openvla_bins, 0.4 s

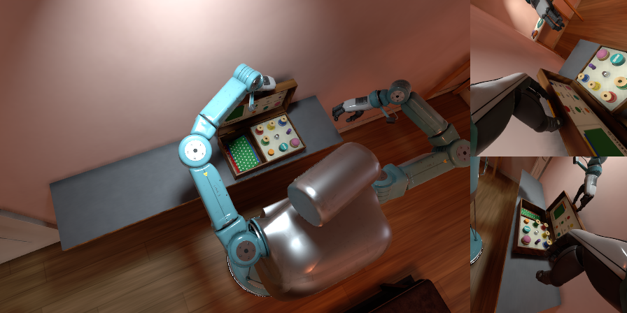R 435 -153 1089, -9 38 92, -98 -19 -1, 32, tips 15 23 124, 21 70 125, 4 70 126. L 93 -246 1040, -22 9 97, -90 36 -23, 28, tips 15 -16 124, 15 -75 125, 6 -44 64. Base. Camera 1136, 9 -38 -92

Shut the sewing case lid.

128 128 128 128 128 128 85 128 128 128 128 128 128 128 128 128 139 150 120 128 128 128 37 128 128 128 128 128 128 128 127 128 128 128 128
